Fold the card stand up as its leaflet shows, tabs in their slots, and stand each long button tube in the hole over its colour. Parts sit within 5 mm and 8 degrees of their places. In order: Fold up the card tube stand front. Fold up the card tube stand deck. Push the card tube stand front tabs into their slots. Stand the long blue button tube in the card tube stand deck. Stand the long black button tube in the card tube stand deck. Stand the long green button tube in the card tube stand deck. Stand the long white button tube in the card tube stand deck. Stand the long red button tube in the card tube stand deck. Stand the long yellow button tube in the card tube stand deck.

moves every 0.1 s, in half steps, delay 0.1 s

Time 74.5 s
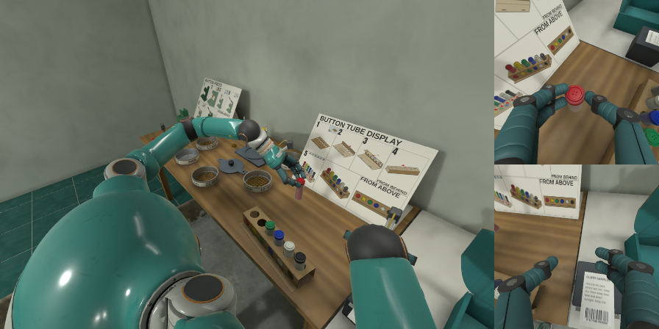C535 R563614326544574551576500435055t500463645i512536647m488536647e512568226 L531623398565571472459502409023t500519646i512480647m488479647e434595458

L397502475502530502500
L397502475502528502500
L399502475500528502500e427488513
L405506476500528502500e432490508
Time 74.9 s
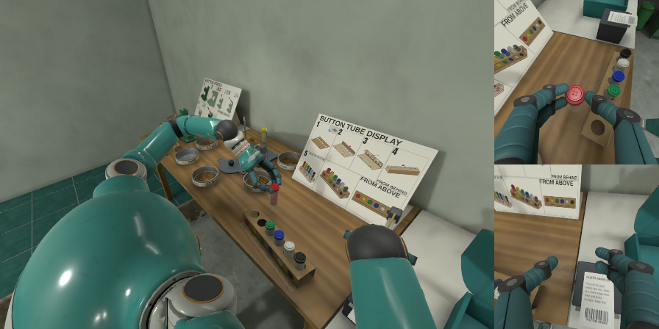C535 R563614326544574551576500435055t500463645i512536647m488536647e512568226 L508623392557572460441502419022t500519646i512480647m488479647e418595462

L437516483500520502500e454498505
L471526492
L491522497t500492497i500506498m500506498
L498508498500502500500t500494498i500505498m500505498
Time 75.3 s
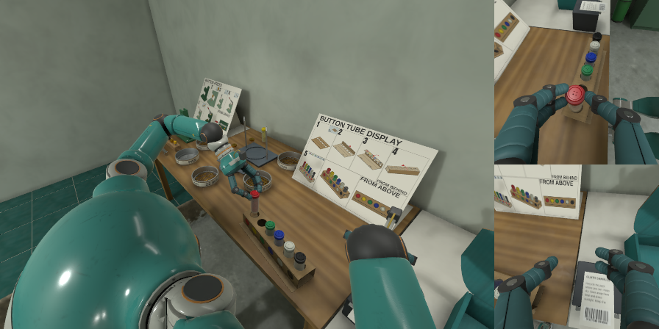C535 R563614326544574551576500435055t500463645i512536647m488536647e512568226 L494626389551572453431502428022t500519646i512480647m488479647e408594464

hold
hold
L500502500m500505499
L500504498500500498500
